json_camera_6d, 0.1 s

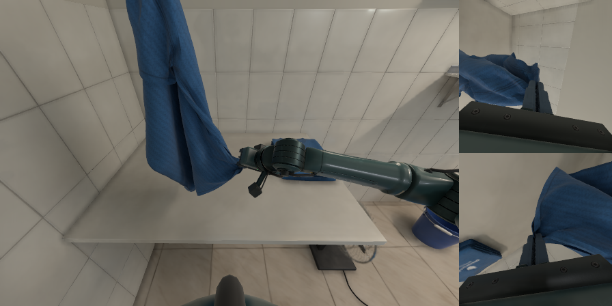R 45 38 539, -38 15 91, -90 -30 -33, 3. L -173 -376 243, -8 -9 99, 15 -99 -7, 4. Base. Head 0 36. Camera 1401, 0 -81 -59
{"right": {"position": [0.045, 0.038, 0.539], "rotation": [-0.220, 0.943, -0.248, -0.898, -0.295, -0.326], "gripper": 0.003}, "left": {"position": [-0.173, -0.376, 0.243], "rotation": [-0.986, -0.139, -0.088, 0.145, -0.987, -0.074], "gripper": 0.004}, "base": [0.000, 0.000, 0.000], "head": [0.002, 0.629]}

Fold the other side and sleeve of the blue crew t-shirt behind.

{"right": {"position": [0.025, 0.048, 0.545], "rotation": [-0.257, 0.927, -0.273, -0.870, -0.345, -0.352], "gripper": 0.000}, "left": {"position": [-0.163, -0.380, 0.237], "rotation": [-0.988, -0.131, -0.084, 0.138, -0.987, -0.083], "gripper": 0.001}, "base": [0.000, 0.000, 0.000], "head": [0.003, 0.629]}
